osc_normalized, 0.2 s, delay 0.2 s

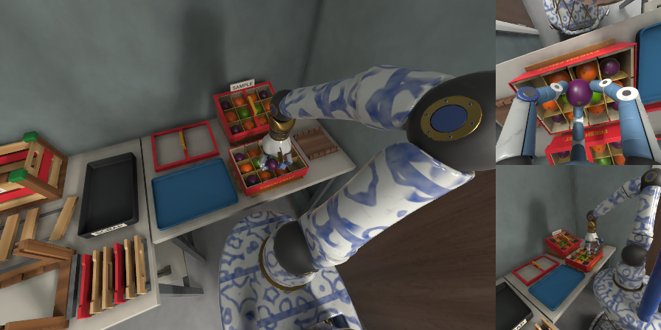R 355 -58 111, 0 1 -100, 66 75 1, 38, tips 0 -25 146, 24 14 146, -24 14 146. Base. Head -16 56. Camera 8 132 672, 54 -15 -83, -27 -96 0

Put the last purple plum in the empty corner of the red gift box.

[0.033, -0.209, -0.091, 0.006, 0.008, 0.029, 0.67, 0.000, 0.000, 0.000, 0.000, 0.000, 0.000, 0.000, 0.000, 0.000, 0.000, 0.000, 0.000, 0.000, 0.000]
